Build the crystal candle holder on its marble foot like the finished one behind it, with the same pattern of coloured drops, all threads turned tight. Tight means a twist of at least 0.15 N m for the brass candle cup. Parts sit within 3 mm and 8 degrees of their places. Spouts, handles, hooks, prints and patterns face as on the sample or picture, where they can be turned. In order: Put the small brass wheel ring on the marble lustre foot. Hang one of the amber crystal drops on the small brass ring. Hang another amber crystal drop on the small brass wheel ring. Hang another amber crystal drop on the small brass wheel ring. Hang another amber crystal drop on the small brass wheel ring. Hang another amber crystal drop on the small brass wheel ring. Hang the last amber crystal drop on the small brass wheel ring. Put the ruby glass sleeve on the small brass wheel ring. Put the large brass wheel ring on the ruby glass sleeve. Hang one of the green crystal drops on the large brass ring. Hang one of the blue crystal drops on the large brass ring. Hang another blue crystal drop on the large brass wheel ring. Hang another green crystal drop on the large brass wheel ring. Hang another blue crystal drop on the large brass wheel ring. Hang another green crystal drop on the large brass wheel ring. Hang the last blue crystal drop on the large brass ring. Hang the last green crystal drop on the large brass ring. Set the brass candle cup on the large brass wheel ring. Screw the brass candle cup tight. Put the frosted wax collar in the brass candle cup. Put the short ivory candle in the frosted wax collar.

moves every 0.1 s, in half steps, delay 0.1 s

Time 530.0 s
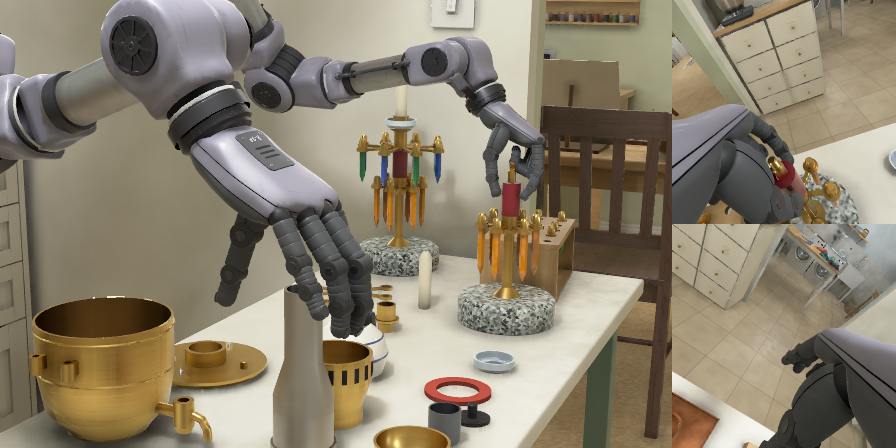C512 R491557444500600500588500453096t515488623i526605624m505606625r484606622l460602603e411530507 L568572643487596477405494530018t514477624i522433625m505456563r488458556l472460551e476535693

L508482521500498500500i501494501m500501507r500502506l500501505
L507472534501496499500m500500505r500501505l500501504
L501466540503494497500t500499500i500500499m500499504l500501504
L483480545506494497500t500499500i500501500
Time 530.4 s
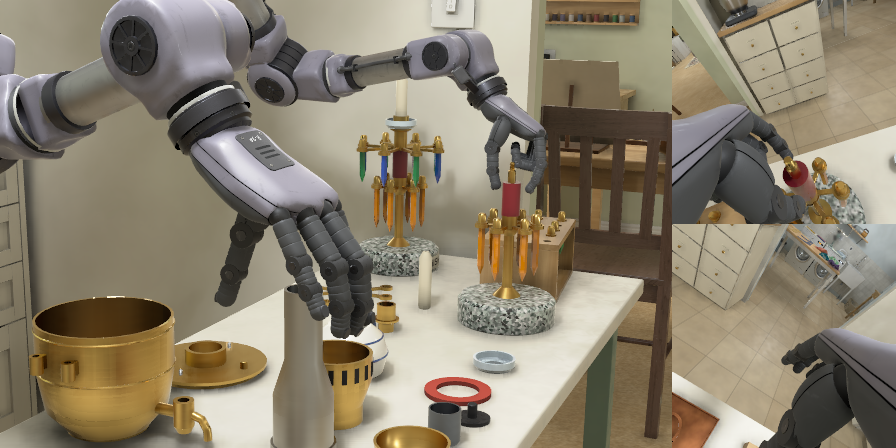C512 R491557444500600500588500453096t515488623i526605624m505606625r484606622l460602603e411530507 L569569647488597477404494528023t515480625i523427626m505457572r489460564l473462557e477531698

L458506548506492497500r500500501
L432532546507490498500
L418548541507488498500
L415558536508488497500
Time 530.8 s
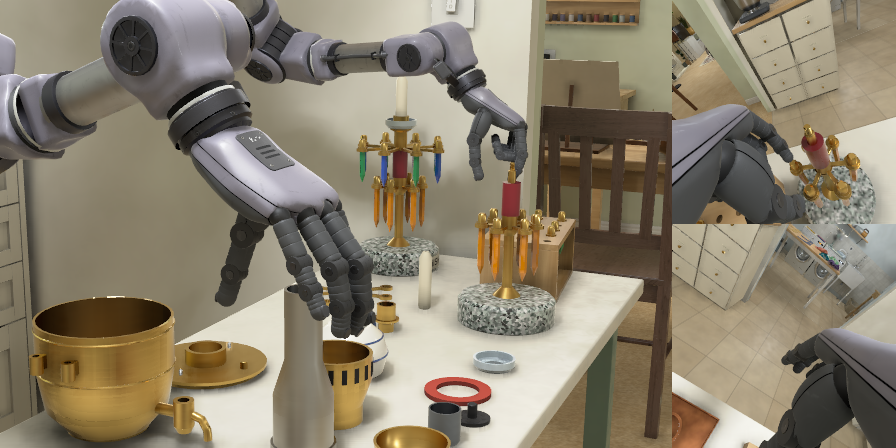C512 R491557445500600500588500453096t515488623i526605624m505606625r484606622l460602603e411530507 L562569657491598481403495522022t515479625i523428626m505457574r489460566l473462559e470523713

L416560534508490497500
L415562533508488497500
L416562534508488497500
L415562533508488497500
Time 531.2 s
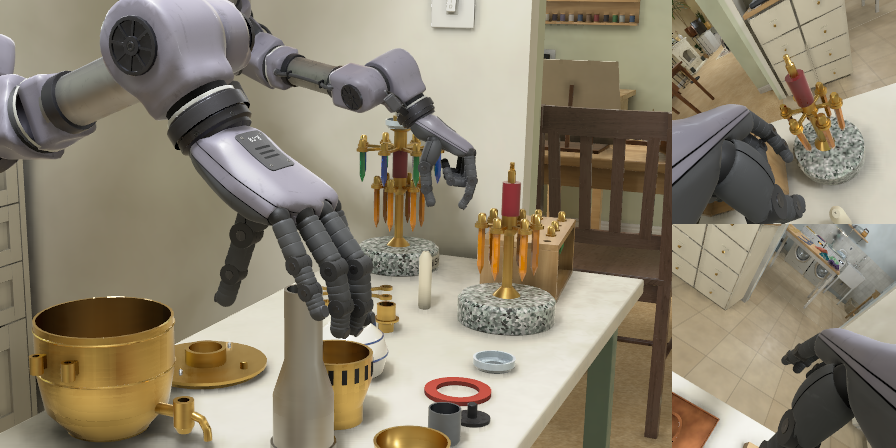C512 R491557445500600500588500453096t515488623i526605624m505606625r484606622l460602603e411530507 L544582665495599487401497513022t515479625i523428626m505457574r489460566l473462560e453521719

L416562534508488497500
L414564534510488498500
L414564534510488498500
L418560533508488500500
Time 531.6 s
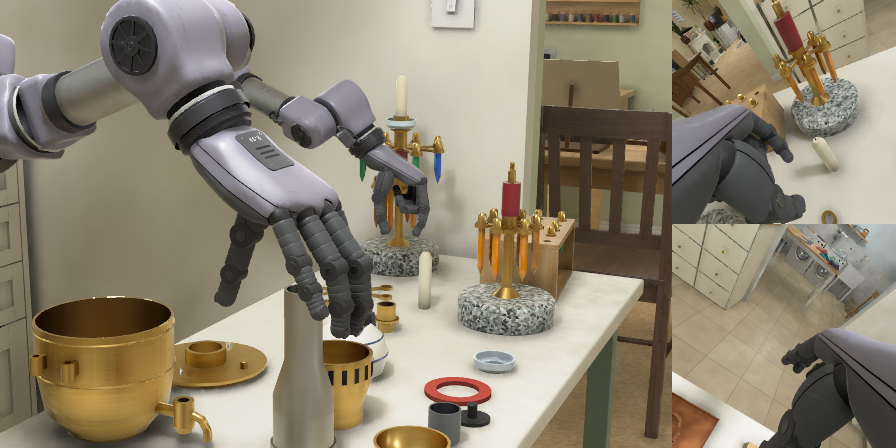C512 R490557444500600500588500453096t515488623i526605624m505606625r484606622l460602603e411530507 L526595673498600493400499504022t515479625i523428626m505457574r489460566l473462560e434523717

L422558531508488500500
L434548527507490498500
L450536519506494500500
L474520511i500499500
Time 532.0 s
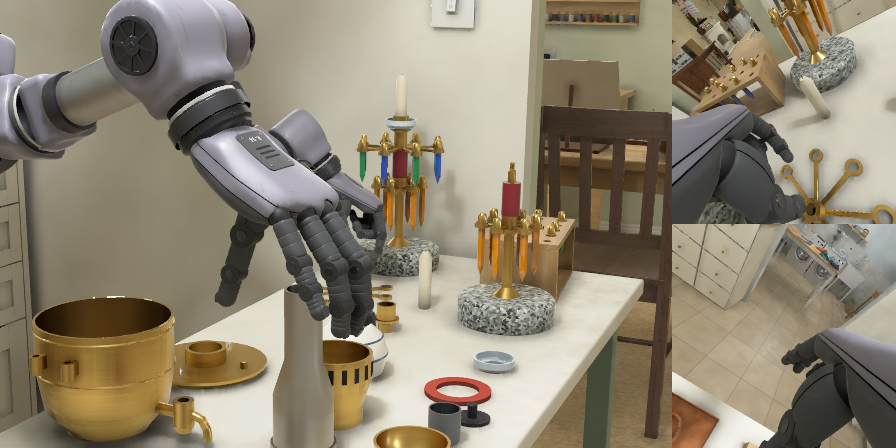C512 R490557444500600500588500453096t515488623i526605624m505606625r484606622l460602603e411530507 L509607680500600499400500495022t515479625i523428626m505457574r489460566l473462560e419524712

L490508505
L499502501500498500500
hold
hold
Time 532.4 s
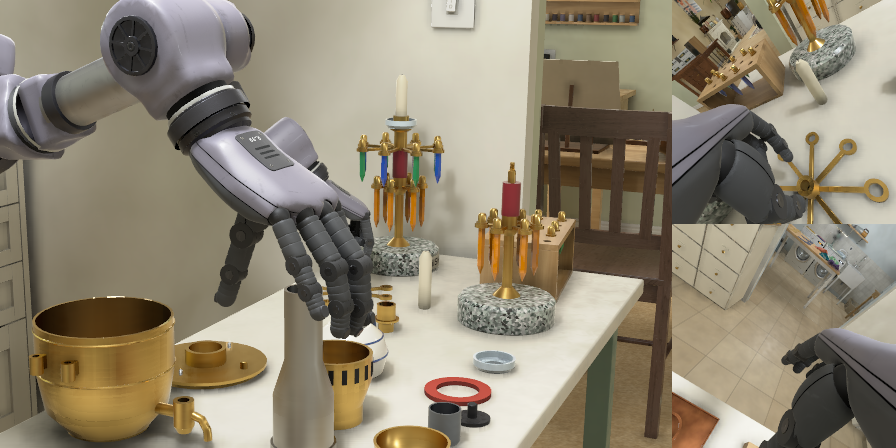C512 R491557444500600500588500453096t515488623i526605624m505606625r484606622l460602603e411530507 L506610681500600500400500494022t515479625i523427626m505457574r489460566l473462560e416524710

L501508499
L501520499
L500530500
L499534501t500499500i500501500
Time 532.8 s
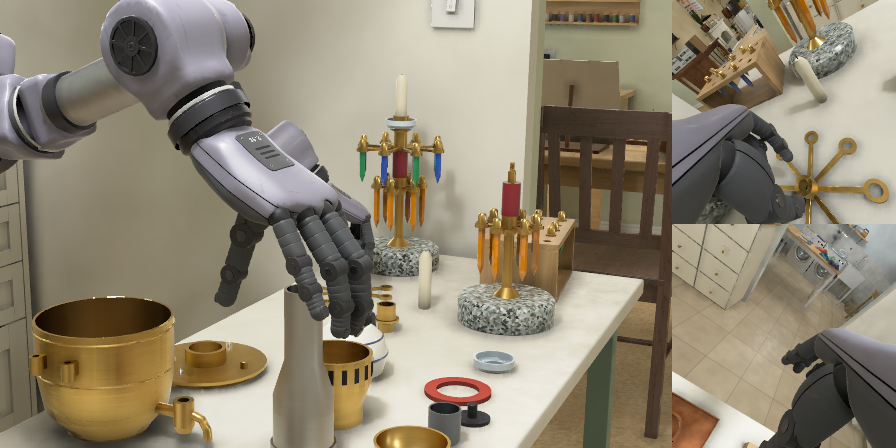C512 R491557444500600500588500453096t515488623i526605624m505606625r484606622l460602603e411530507 L506612681500600500400500494022t515479625i523427626m505457574r489460566l473462560e416525709

L500532500t500495500i499505500
L500526500t500494500i499506500
L500516500t500494500i499506500
L500506500t500495500i499506500
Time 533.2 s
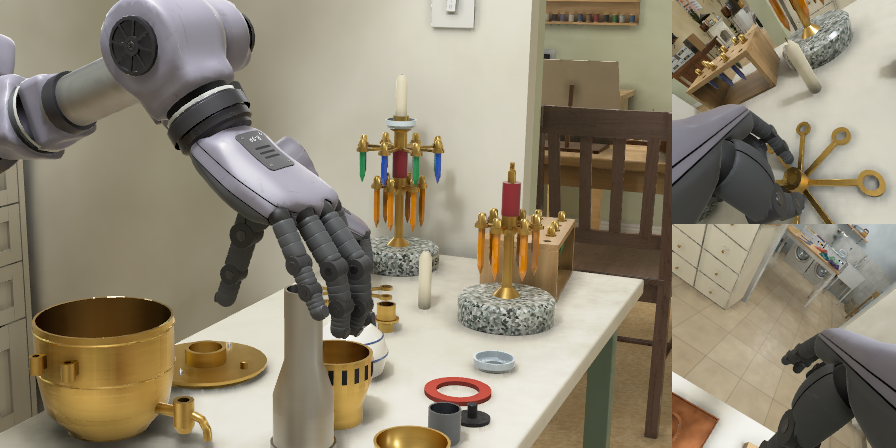C512 R491557444500600500588500453096t515488623i526605624m505606625r484606622l460602603e411530507 L506618681500600500400500494016t515476625i522431626m505457574r489460566l473462560e417528705

L500502500t500495500i499506500
Lt500495500i499506500
Lt500500499
Lt501491497i499510496m500500499r500500499l500500499
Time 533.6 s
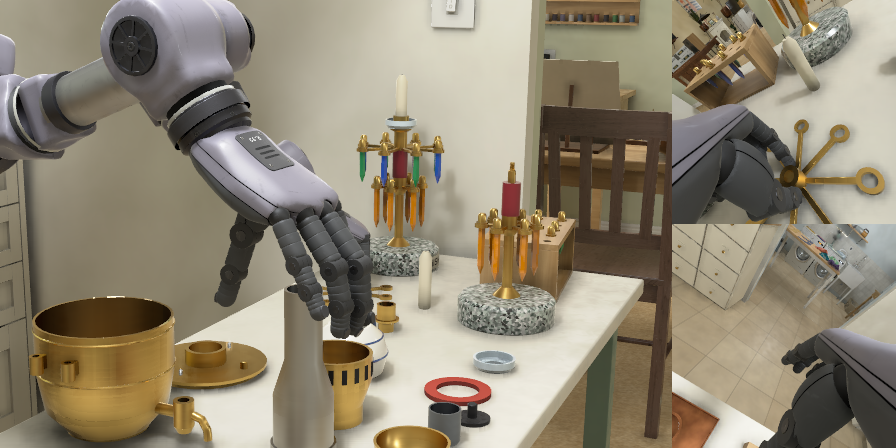C512 R491557444500600500588500453096t515488623i526605624m505606625r484606622l460602603e411530507 L506619681500600500400500494009t515471625i522438626m505457574r489460566l473462560e417529704

Lt502482494i499517493m500500497r500500497l500500497
L500490500t503475492i498522490
L503474500i498521491m500500497r500500497
L514452499m500500497r500500497l500500498
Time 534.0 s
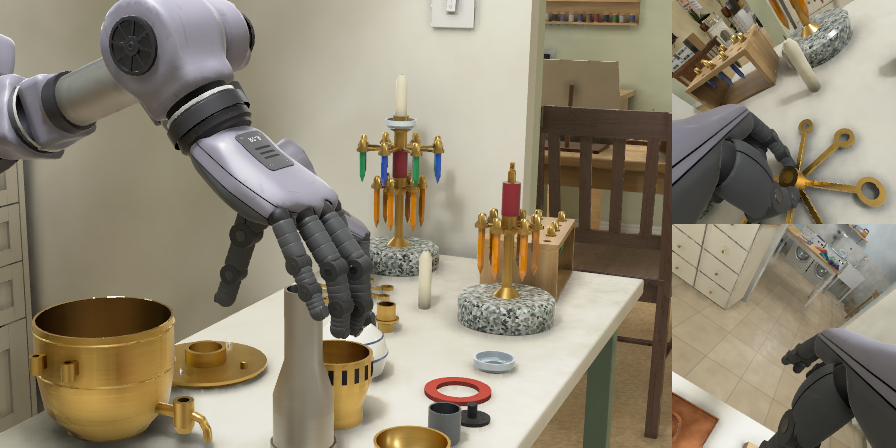C512 R490557444500600500588500453096t515488623i526605624m505606625r484606622l460602603e411530507 L506618681500600500400500494006t512469624i522440625m505456571r489460563l473462557e417528705

L531430496t506478492m500500497l500500498
L549420494m500500497r500500497l500500498
L565418492t507478492m500500497r500499497l500500498
L575426490
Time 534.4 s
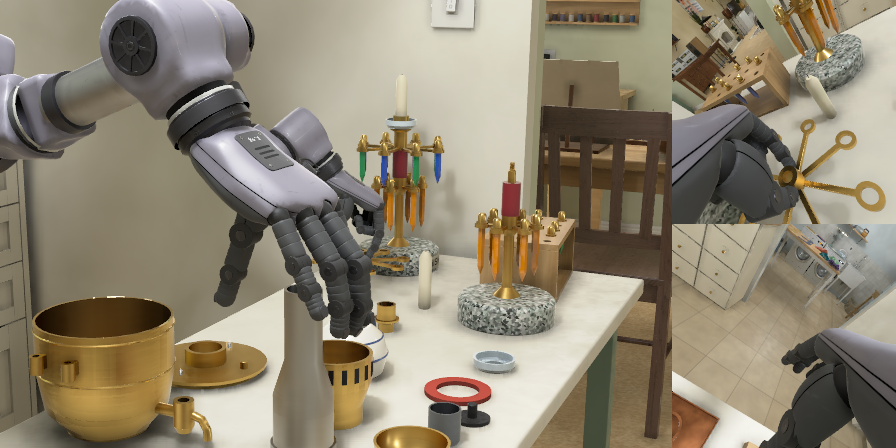C512 R490557444500600500588500453096t515488623i526605624m505606625r484606622l460602603e411530507 L513604680500600500400500494006t512469624i522439625m505456568r489460560l473462555e421524712

L580428487i498522490m500500497r500499498l500499498
L583434484
L583438481500502500500m500499498r500499498l500499498
L581436474501504499500
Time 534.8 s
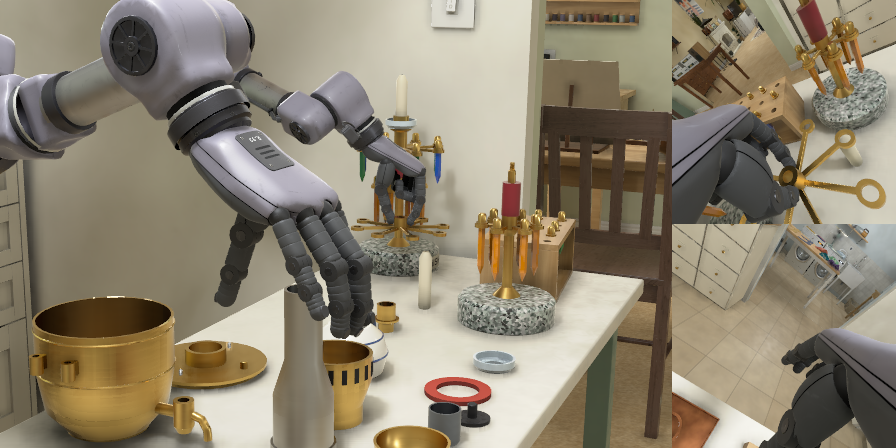C512 R490557444500600500588500453096t515488623i526605624m505606625r484606622l460602603e411530507 L530589677500600500400500494006t513469624i522439625m505456564r488459557l473462552e437521719

L578432469501506499500
L571430462500506500500t507478492m500499499r500499499l500499499
L565424457500506500500
L558424453500506500500
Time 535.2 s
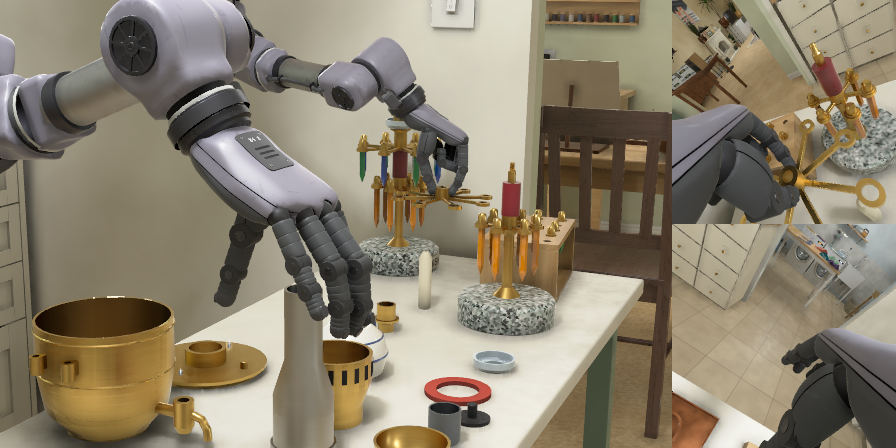C512 R490557445500600500588500453096t515488623i526605624m505606625r484606622l460602603e411530507 L546574670500600500400500498007t513469624i522439625m505455563r488458556l472461551e453523718

L552424447500508500500
L549424444500508500500
L547428440500508500500
L544452440500506500500
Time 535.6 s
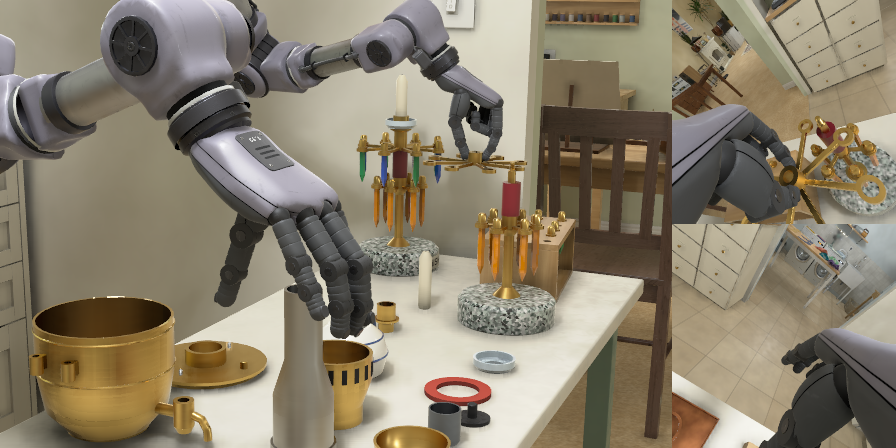C512 R491557445500600500588500453096t515488623i526605624m505606625r484606622l460602603e411530507 L558556657500600500400500504007t514469624i522439625m505455563r488457555l472460551e469532702

L546480439501504499500
L540496445501504499500
L532494456500504500500
L519492477
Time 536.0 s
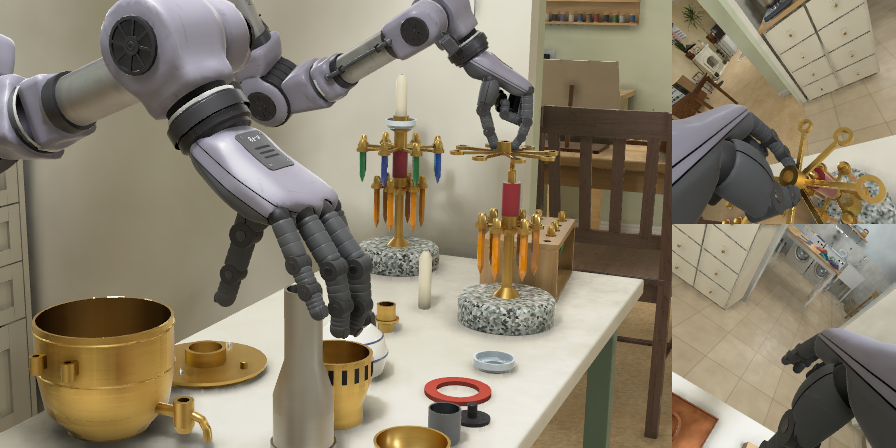C512 R490557444500600500588500453096t515488623i526605624m505606625r484606622l460602603e411530507 L566554646500600500400500507007t514469624i522439625m505455563r488457555l472460551e475539683

L508496491
hold
hold
hold
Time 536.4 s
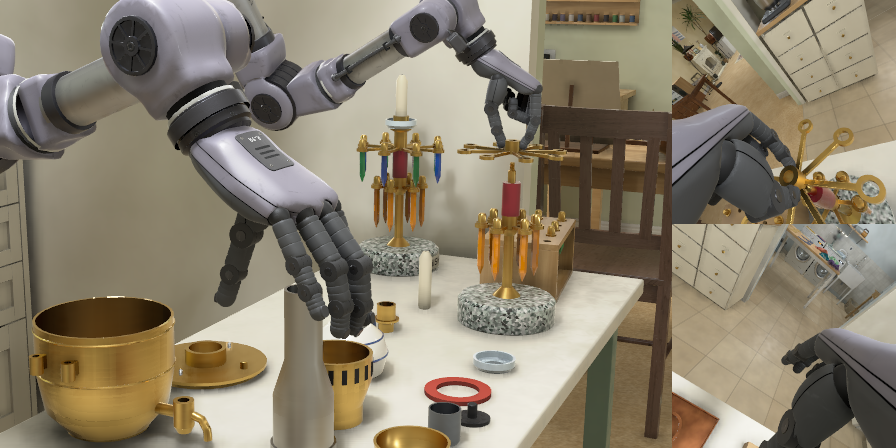C512 R490557444500600500588500453096t515488623i526605624m505606625r484606622l460602603e411530507 L568553644500600500400500508007t514469624i522439625m505455563r488457555l472460551e477540677

L500502500499498499500
L500508500499494499500
L500510500500492500500
L500510500501492499500
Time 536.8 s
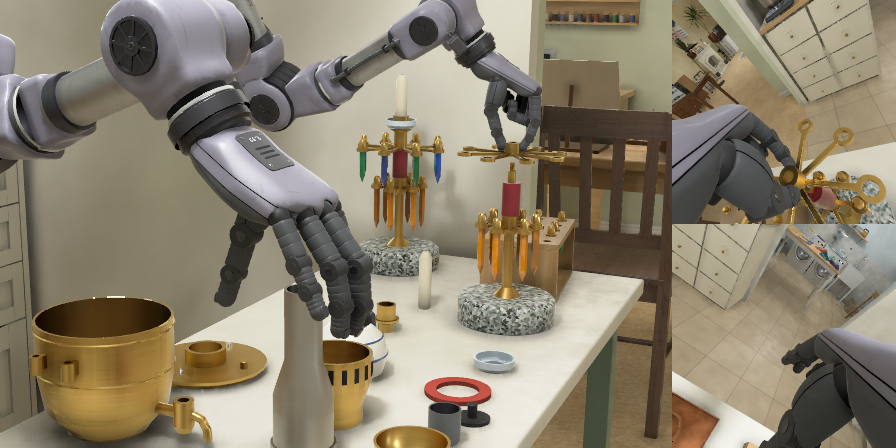C512 R490557444500600500588500453096t515488623i526605624m505606625r484606622l460602603e411530507 L568554644500600500400500505007t514469624i522439625m505455563r488457555l472460551e476541677

L501510501501492499500
L500512500500494500500
L500510500500496500500
L500510500
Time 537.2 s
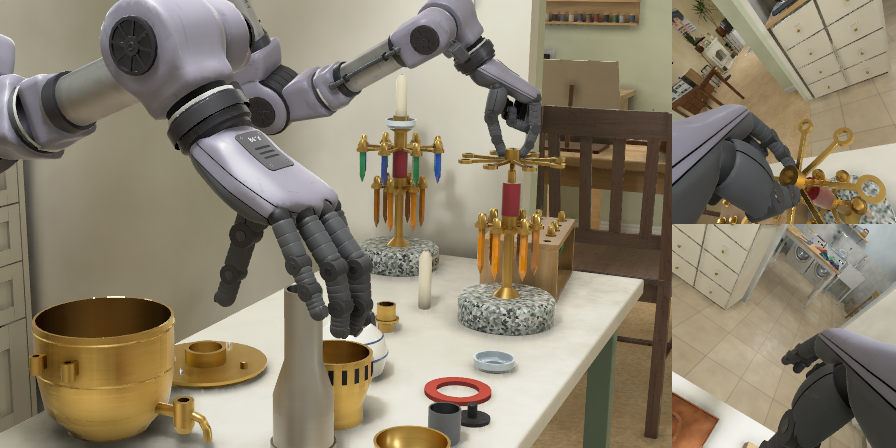C512 R490557444500600500588500453096t515488623i526605624m505606625r484606622l460602603e411530507 L568557644501600500400501500007t514469624i522439625m505455563r488457555l472460551e475542675

L500512500
L501510501
L500510500
L500510500
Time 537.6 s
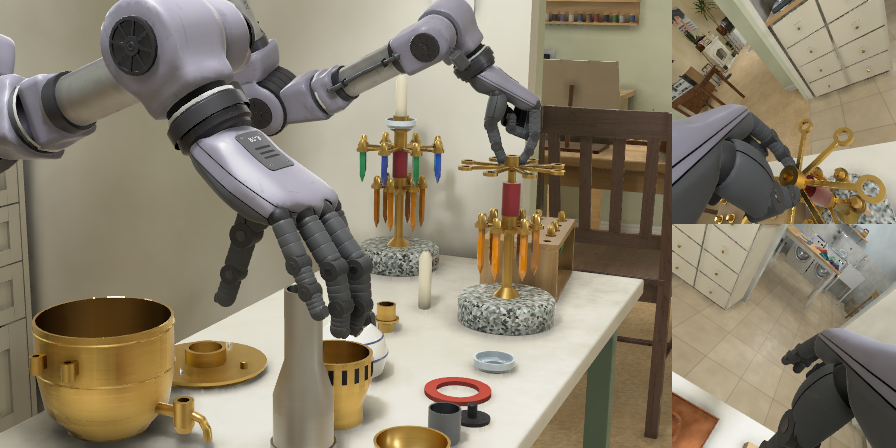C512 R490557444500600500588500453096t515488623i526605624m505606625r484606622l460602603e411530507 L568559644501600500400501500007t514469624i522439625m505455563r488457555l472460551e474542674

L500510500
L500510500
L500512500
L500512500
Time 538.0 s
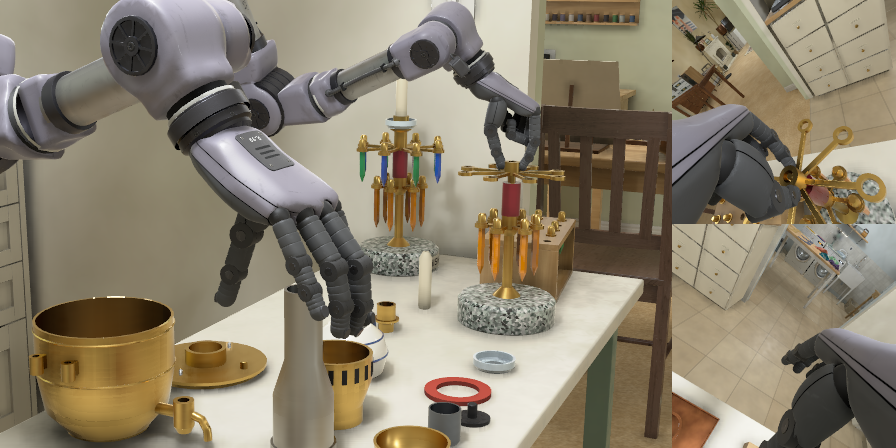C512 R491557444500600500588500453096t515488623i526605624m505606625r484606622l460602603e411530507 L568562644501600500400501500007t514469624i522439625m505455563r488457555l472460551e473543674

L500510500
L500510500
L500508500
hold
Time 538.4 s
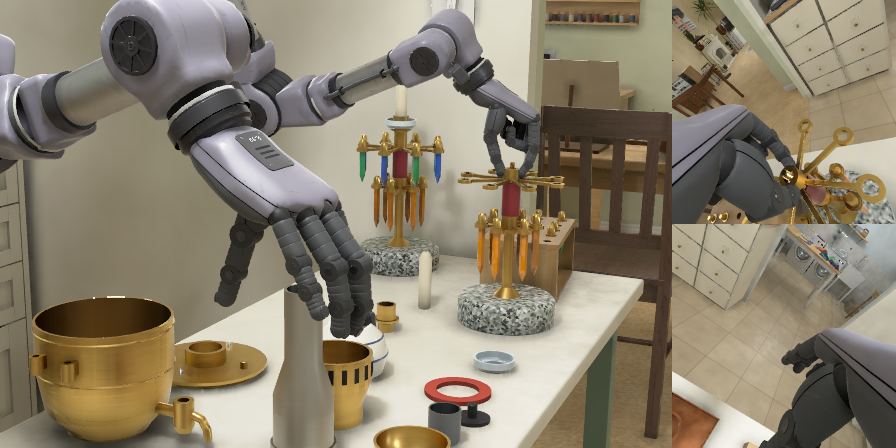C512 R490557444500600500588500453096t515488623i526605624m505606625r484606622l460602603e411530507 L568564644501600500400501500007t514469624i522439625m505455563r488457555l472460551e472543674

hold
L500502500t505483495i498517493
Lt502494499i500506498
Lt500501500i500499500
hold
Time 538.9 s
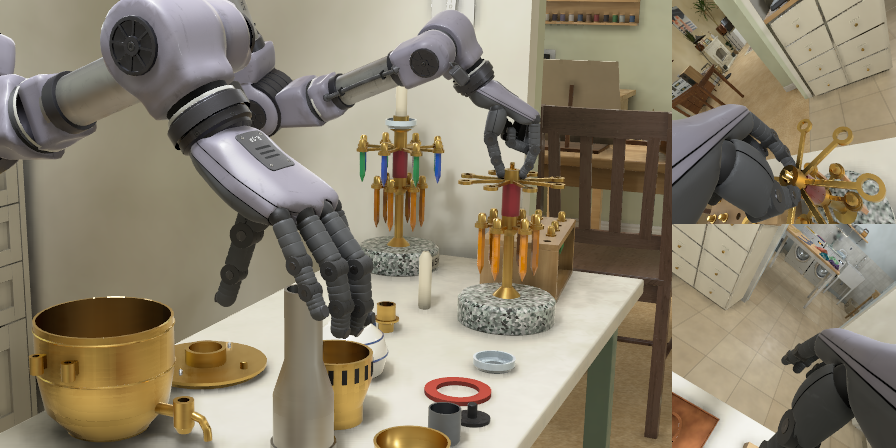C512 R491557444500600500588500453096t515488623i526605624m505606625r484606622l460602603e411530507 L568564644501600500400501500008t514470624i522439626m505455563r488457555l472460551e472543674

Lt500501500
Li500499500
Lt500503500i500498500
Lt501505500i501495500m500501503r500501503l500501502
Lt501504500i501494500m500502507r500501505l500501504
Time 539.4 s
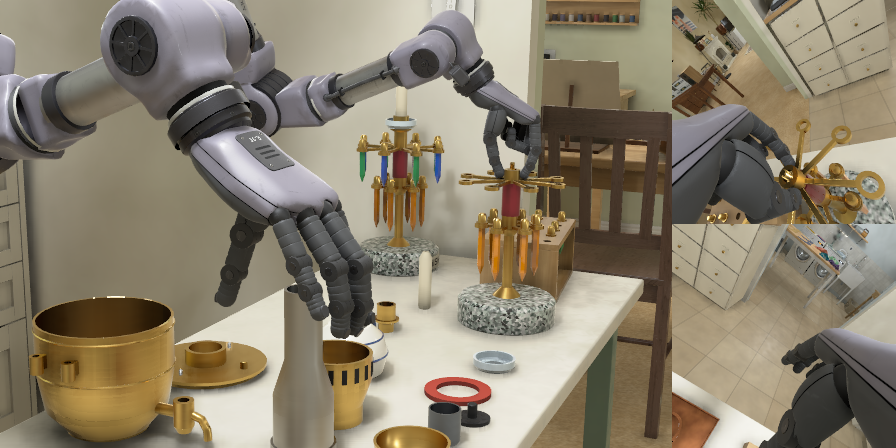C512 R491557444500600500588500453096t515488623i526605624m505606625r484606622l460602603e411530507 L568564644501600500400501500012t514473624i522436626m505455563r488457555l472460551e472543674

Lt501501500i501494500m500502507r500501505l500501504
L500496500i500498500m500501507r500501505l500501505
L501482501t500503500i500497500m500500505r500501505l500501505
L505468507t500498500i500502500r500501505l500501504
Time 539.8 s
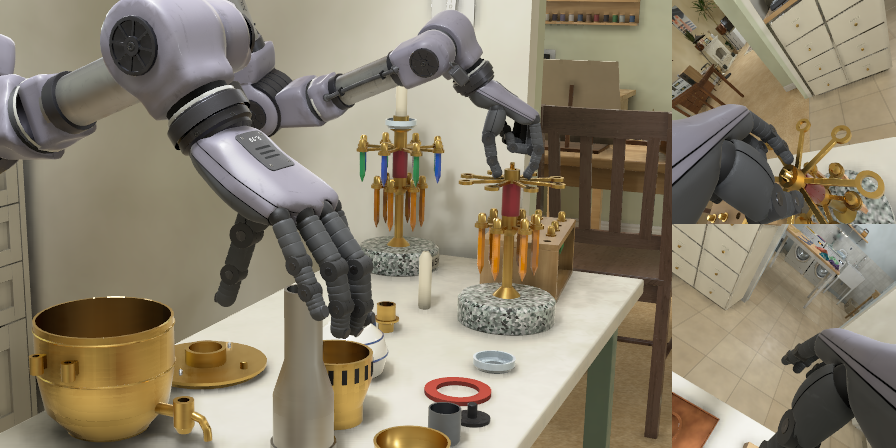C512 R490557444500600500588500453096t515488623i526605624m505606625r484606622l460602603e411530507 L568564644501600500400501500016t515475624i522430626m505457571r489459562l473462556e472543674

L515466525t500499500i500501500
L526474546t501492499i500507499r500500501
L539492569t500499500i500501500m500500501r500500501
L550512587500502500500t500498500i500502500
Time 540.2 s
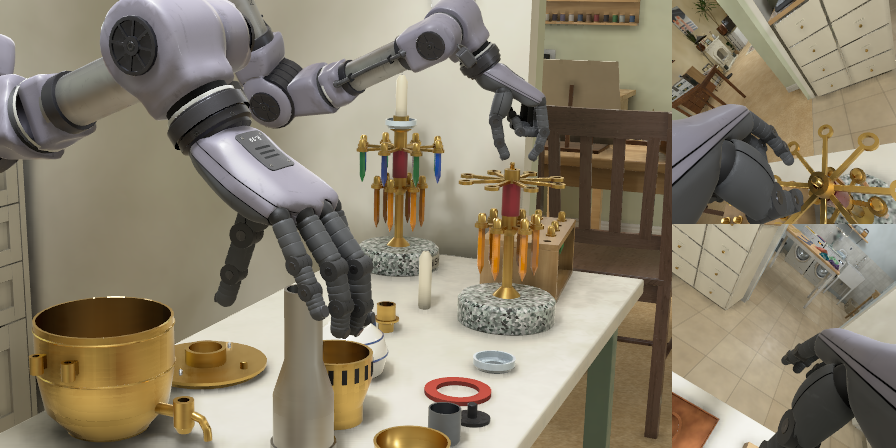C512 R491557444500600500588500453096t515488623i526605624m505606625r484606622l460602603e411530507 L572558651501600500400501500012t515472624i522434625m505457574r489460566l473463559e476540681

L556524596t500491498i499509498m500500499r500500499l500500499
L555530594t500501500i500501500m500499500r500501500l500500501
L552534591499502499500t500502501
L552538591t500505501m500500501r500500501l500500501
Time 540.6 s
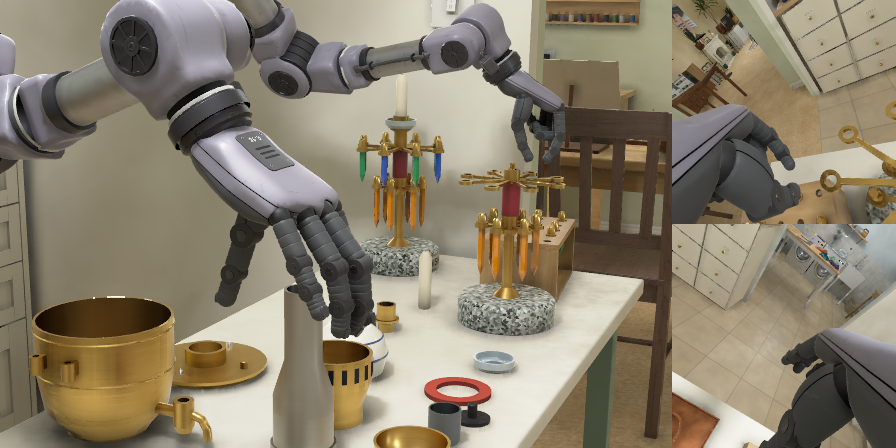C512 R491557444500600500588500453096t515488623i526605624m505606625r484606622l460602603e411530507 L584563670500600500400500501007t515469623i522438625m505456574r489460566l473463559e482529697

L549548586500502500500
L544560576
L533572558
L523576540
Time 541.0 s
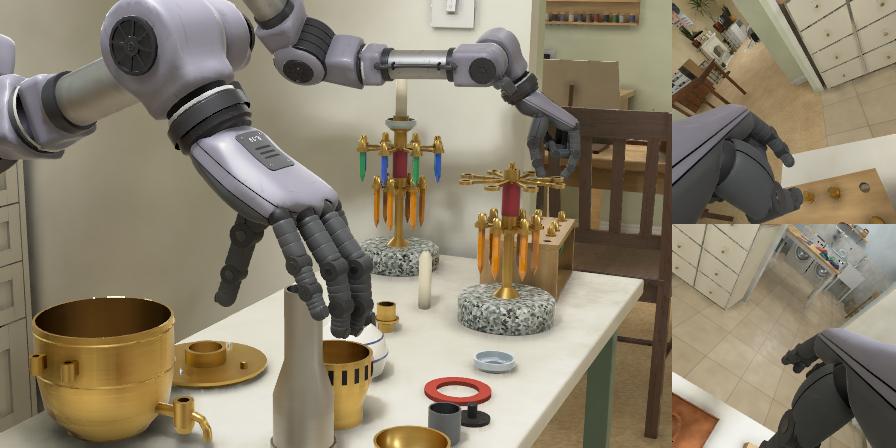C512 R491557444500600500588500453096t515488623i526605624m505606625r484606622l460602603e411530507 L594574688500600500400500502012t515472624i522435625m505456575r489460566l473463560e488524700

L512570519
L505552507501502499500
L501530501
L499512499
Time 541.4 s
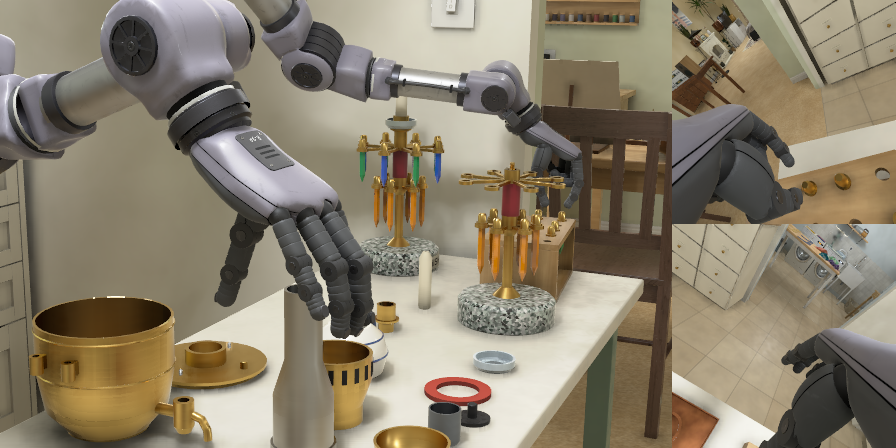C512 R491557444500600500588500453096t515488623i526605624m505606625r484606622l460602603e411530507 L596587692500600500400500503012t515472624i522435625m505456575r489460566l473463560e491526694

hold
hold
L501518499
L501536499t500498500i500501500
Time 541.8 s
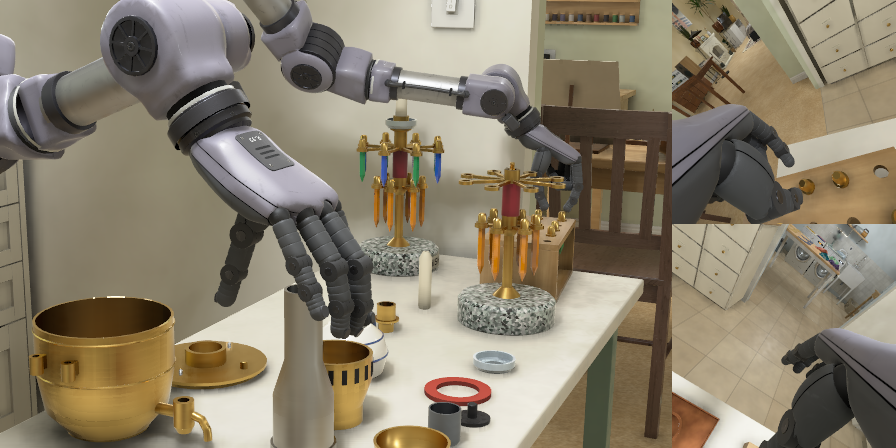C512 R491557444500600500588500453096t515488623i526605624m505606625r484606622l460602603e411530507 L596587692500600500400500503012t515472624i522435625m505456575r489460566l473463560e491526693

L500540497t500495500i500504500
L500532500
L500516500t500496500i500504500
L500506500t500496500i500504500
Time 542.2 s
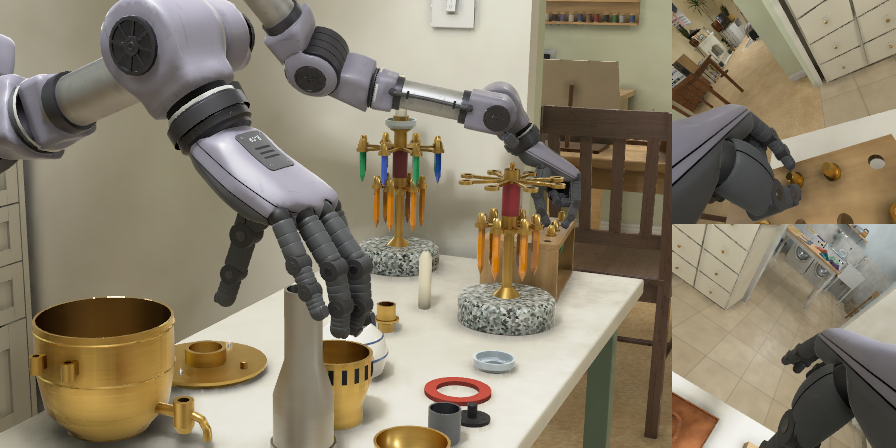C512 R490557444500600500588500453096t515488623i526605624m505606625r484606622l460602603e411530507 L596595692500600500400500503006t515468624i522438625m505456575r489460566l473463560e493527689

Li500504500
L500500500t500496500i500504500
Lt500499500i500501500
Lt501494498i500506498m500500499r500500499l500500499
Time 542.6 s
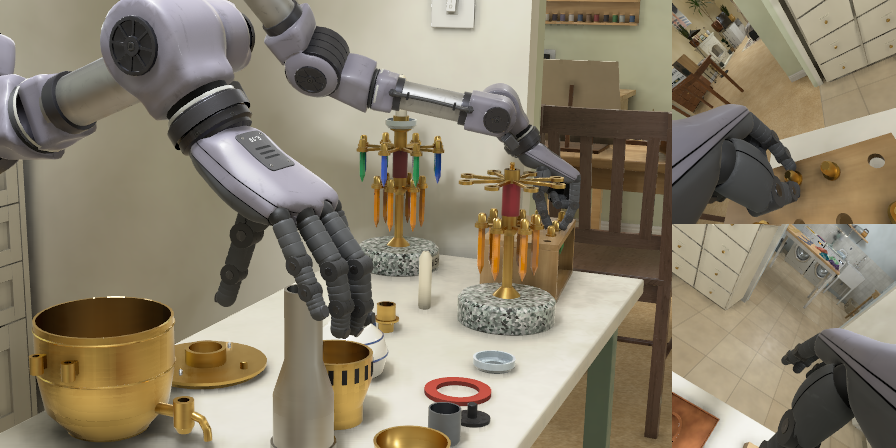C512 R491557444500600500588500453096t515488623i526605624m505606625r484606622l460602603e411530507 L596595692500600500400500503002t515466625i521441626m505456575r489460566l473463560e493527688

L500498500t501489496i499511495m500500497r500500497l500500497
L500482500t502487495i499513494
L500460500i499512495m500500497r500500497l500500497
L501430501t503487496i499512496m500500497r500500497l500500498
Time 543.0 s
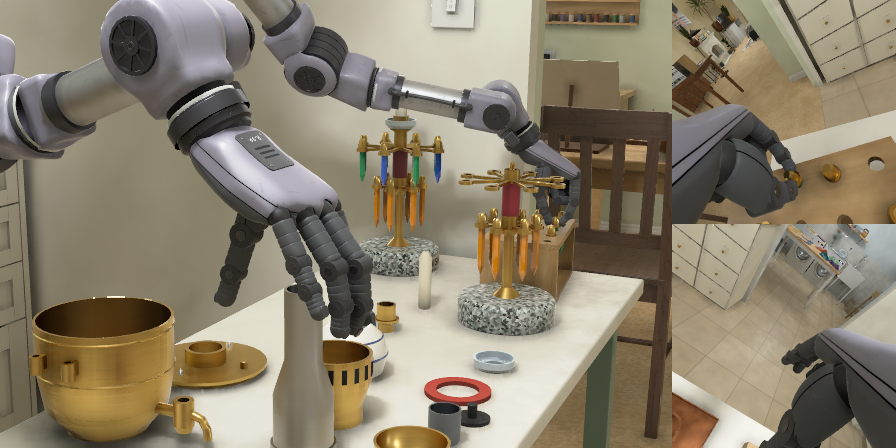C512 R490557444500600500588500453096t515488623i526605624m505606625r484606622l460602603e411530507 L596593691500600500400500503000t514464623i521443625m505456572r489460564l473463557e492527689

L500406500m500500497r500500497l500500498
L496392499t504488496m500500497r500500497l500500498
L488388495
L476398491i499513495m500500497r500499497l500499498
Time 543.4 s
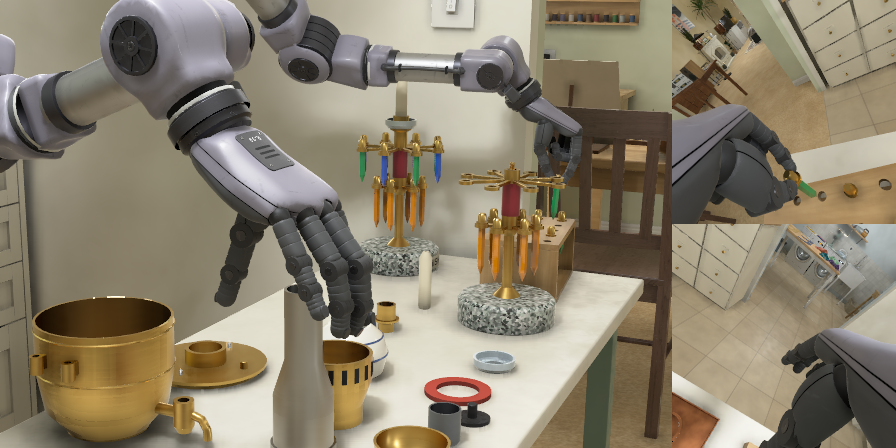C512 R491557444500600500588500453096t515488623i526605624m505606625r484606622l460602603e411530507 L595573691501600501400501503000t513463623i521443625m505456568r489460560l473463555e490523699

L460408482
L439432471m500500497r500499497l500499498
L426452456
L421464438m500499498r500499499l500499498
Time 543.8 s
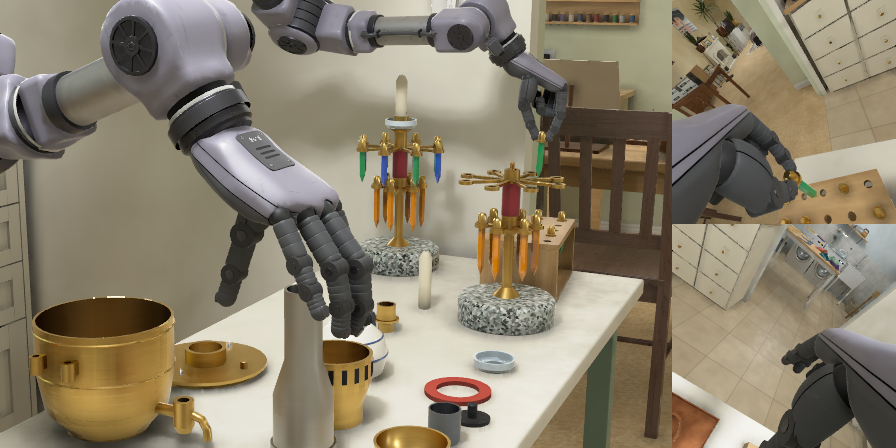C512 R491557444500600500588500453096t515488623i526605624m505606625r484606622l460602603e411530507 L585555687501600501400501503000t514463623i521443625m505456565r488459557l473462553e485512715

L425468425
L433470416
L443472417
L459478429
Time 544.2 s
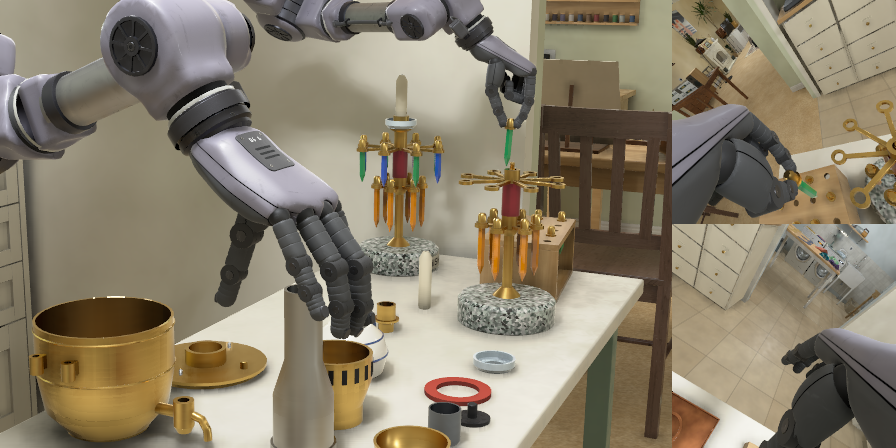C512 R490557445500600500588500453096t515488623i526605624m505606625r484606622l460602603e411530507 L570548671501600501400501503000t514464623i521443625m505455564r488458556l472461551e480507722

L474486451
L488492475
hold
Lt505488496m500500499r500499499l500499500
